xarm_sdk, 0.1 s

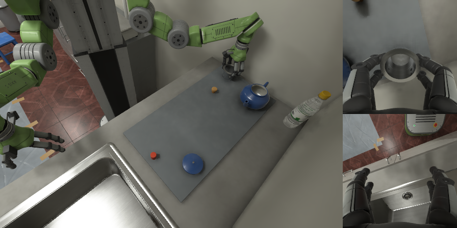R 430 -307 85, 0 0 -100, 0 100 0, 126, tips 18 -74 147, 18 74 147, -18 74 147, -18 -74 147. L 294 610 53, 0 0 -100, -99 10 0, 56, tips 19 39 146, 18 -33 146, -18 -33 146, -18 34 146. Base. Camera 790 4 652, -49 27 -83, 40 91 5
right.set_servo_cartesian([430.2, -307.2, 84.8, -180.0, -0.1, 180.0])
right.set_gripper_position(850)
right.move_thumb(18.5, -73.8, 146.7)
right.move_index(18.4, 73.7, 146.7)
right.move_middle(-18.4, 73.7, 146.7)
right.move_ring(-18.4, -73.7, 146.7)
left.set_servo_cartesian([293.7, 610.3, 52.6, -179.9, 0.0, -95.8])
left.set_gripper_position(379)
left.move_thumb(18.6, 39.4, 146.4)
left.move_index(18.4, -32.8, 146.1)
left.move_middle(-18.4, -32.8, 146.4)
left.move_ring(-18.4, 33.9, 146.1)
base.move(0.0, 0.0, 0.0)

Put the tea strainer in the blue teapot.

right.set_servo_cartesian([430.2, -307.1, 84.8, -180.0, -0.1, 180.0])
left.set_servo_cartesian([298.2, 610.3, 67.6, -179.9, 0.0, -95.8])
left.set_gripper_position(278)
left.move_thumb(18.4, 33.2, 146.0)
left.move_index(18.4, -20.7, 144.1)
left.move_middle(-18.4, -19.6, 143.7)
left.move_ring(-18.4, 20.9, 143.6)
base.move(0.0, -0.1, 0.0)
